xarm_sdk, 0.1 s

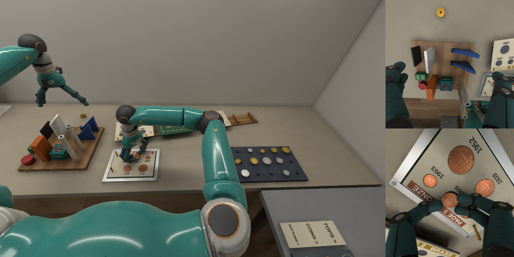R 461 54 15, -2 1 -100, -74 67 2, 20, tips 0 -20 129, 12 20 131, -12 15 130. L 608 351 189, 0 0 -100, 0 -100 0, 126, tips 0 88 137, 12 -87 138, -12 -87 138. Base. Camera -30 -130 651, 72 -8 -68, -6 -100 6
right.set_servo_cartesian([461.3, 53.6, 15.3, 178.9, -0.3, -132.2])
right.set_gripper_position(138)
right.move_thumb(0.0, -20.1, 129.4)
right.move_index(11.5, 19.7, 130.9)
right.move_middle(-11.5, 15.3, 129.7)
left.set_servo_cartesian([608.2, 350.9, 189.1, -179.9, 0.3, 0.1])
left.set_gripper_position(850)
left.move_thumb(0.0, 88.5, 137.4)
left.move_index(11.5, -86.8, 138.4)
left.move_middle(-11.5, -86.8, 138.3)
base.move(0.0, 0.0, 0.0)

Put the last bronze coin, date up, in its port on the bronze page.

right.set_servo_cartesian([462.1, 54.0, 13.3, 178.9, -0.3, -132.2])
right.set_gripper_position(39)
right.move_thumb(0.0, -17.9, 128.3)
right.move_index(11.5, 16.0, 129.3)
right.move_middle(-11.5, 13.7, 128.8)
left.set_servo_cartesian([608.0, 350.9, 189.2, -179.9, 0.2, 0.1])
left.move_thumb(0.0, 88.5, 136.7)
left.move_index(11.5, -87.6, 137.8)
left.move_middle(-11.5, -87.0, 138.9)
base.move(0.1, -0.1, 0.0)
